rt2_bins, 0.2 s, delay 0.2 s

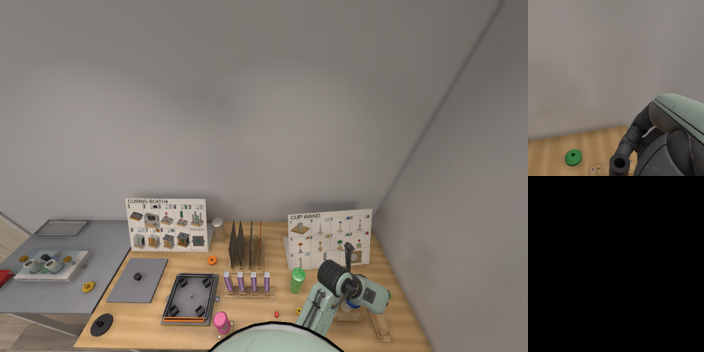R 425 -299 255, 47 -17 -87, -40 -91 -4, 7, tips 22 37 128, 24 73 131, 8 54 76, -14 52 67. Head 9 40. Camera 115 13 978, 76 12 -64, 16 -99 0

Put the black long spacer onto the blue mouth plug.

0 128 128 109 128 128 128 255 128 128 128 128 128 128 128 128 128 128 128 128 128 128
